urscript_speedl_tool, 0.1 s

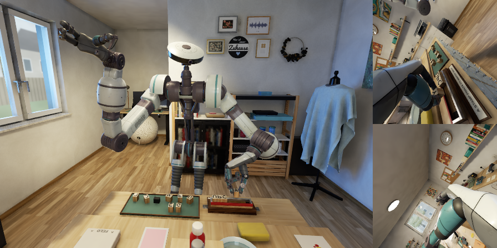R -351 -164 723, 47 -16 -87, -88 -12 -46, 119, tips 21 -14 152, 30 130 154, 6 130 155. L 222 466 745, -5 89 -45, 100 5 -1, 5, tips 22 -40 153, 24 -75 155, 9 -56 79. Base. Camera 546, 0 22 97, 100 -1 0

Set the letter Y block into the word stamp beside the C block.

speedl(in_tool([0.000, 0.000, 0.000, 0.00, 0.00, 0.00]), a=5) # right
rq_move(0) # right
set_thumb([0.000, 0.000, 0.000]) # right
set_index([0.000, 0.000, 0.000]) # right
set_middle([0.000, 0.000, 0.000]) # right
speedl(in_tool([0.003, 0.007, 0.000, 0.00, 0.00, 0.00]), a=5) # left
rq_move(255) # left
set_thumb([0.000, 0.000, 0.000]) # left
set_index([0.000, 0.000, 0.000]) # left
set_middle([0.000, 0.000, 0.000]) # left
set_base([0.000, 0.000, 0.00])
